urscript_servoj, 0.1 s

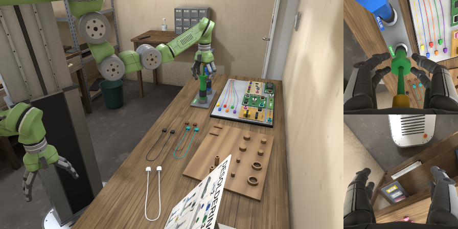R joints -15 -56 59 111 119 149 49, 271 -148 841, 0 0 -100, 9 100 0, 126, tips 18 -74 147, 18 74 147, -18 74 147, -18 -74 147. L joints 73 14 68 32 119 148 -128, 231 681 956, 0 2 -100, 100 9 0, 46, tips 18 31 147, 18 -31 146, -18 -31 147, -18 31 147. Torso joints 680. Base. Camera 959 -232 1427, -63 58 -51, 69 72 -3
servoj([-0.2592, -0.9825, 1.0231, 1.9314, 2.0839, 2.5949, 0.8568]) # right
rq_move(0) # right
set_thumb([0.018, -0.074, 0.147]) # right
set_index([0.018, 0.074, 0.147]) # right
set_middle([-0.018, 0.074, 0.147]) # right
set_ring([-0.018, -0.074, 0.147]) # right
servoj([1.2664, 0.2397, 1.1891, 0.5578, 2.0814, 2.5917, -2.2392]) # left
rq_move(162) # left
set_thumb([0.018, 0.031, 0.147]) # left
set_index([0.018, -0.031, 0.146]) # left
set_middle([-0.018, -0.031, 0.147]) # left
set_ring([-0.018, 0.031, 0.147]) # left
set_torso([0.680])
set_base([0.000, 0.000, 0.0000])

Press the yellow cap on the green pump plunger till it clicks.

servoj([-0.2689, -0.9839, 1.0348, 1.9243, 2.0731, 2.6051, 0.8574]) # right
servoj([1.2652, 0.2390, 1.1393, 0.5786, 2.1065, 2.5604, -2.2125]) # left
set_thumb([0.018, 0.030, 0.147]) # left
set_index([0.018, -0.031, 0.147]) # left
set_middle([-0.018, -0.032, 0.147]) # left
set_ring([-0.018, 0.032, 0.147]) # left
set_torso([0.679])
set_base([0.000, 0.000, -0.0001])
